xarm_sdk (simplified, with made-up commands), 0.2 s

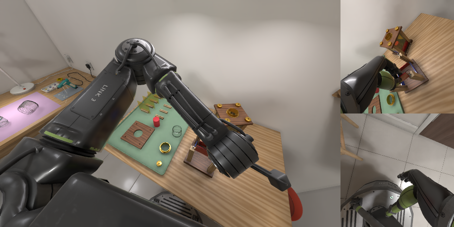R -64 -312 445, 37 52 -77, -37 -67 -64, 96, tips 15 -12 123, 21 106 124, 4 106 125, -13 107 122, -28 104 102. L 305 -67 1023, -2 11 -99, -98 22 4, 0, tips 14 -39 124, 24 -53 125, 5 -51 125, -10 -43 56, -22 -42 51. Base. Head 19 48. Camera 94 23 1423, 63 22 -74, 32 -95 0
right.set_servo_cartesian([-63.5, -312.1, 444.5, -140.2, -3.1, -31.8])
right.set_gripper_position(850)
right.move_thumb(15.0, -12.0, 123.1)
right.move_index(21.1, 105.7, 124.2)
right.move_middle(4.0, 106.4, 125.3)
right.move_ring(-12.5, 106.7, 121.6)
right.move_little(-28.1, 104.4, 102.2)
left.set_servo_cartesian([304.9, -66.9, 1022.9, 177.6, 6.1, -102.7])
left.set_gripper_position(0)
left.move_thumb(14.5, -39.0, 123.6)
left.move_index(23.9, -52.9, 125.4)
left.move_middle(4.8, -51.3, 125.0)
left.move_ring(-10.1, -43.4, 55.8)
left.move_little(-21.9, -41.7, 51.2)
base.move(0.0, 0.0, 0.0)
head.move(18.8, 48.0)

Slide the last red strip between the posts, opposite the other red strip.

right.set_servo_cartesian([-63.4, -311.9, 444.7, -140.3, -3.2, -31.7])
right.move_index(21.1, 105.6, 124.3)
right.move_ring(-12.6, 106.7, 121.6)
left.set_servo_cartesian([305.6, -67.8, 1022.3, 177.8, 5.8, -104.7])
left.move_thumb(15.2, -52.3, 118.7)
left.move_index(22.1, -46.4, 122.9)
left.move_middle(4.9, -42.7, 120.3)
left.move_ring(-10.3, -43.7, 55.6)
left.move_little(-21.2, -40.9, 52.0)
base.move(0.1, -0.1, 0.0)
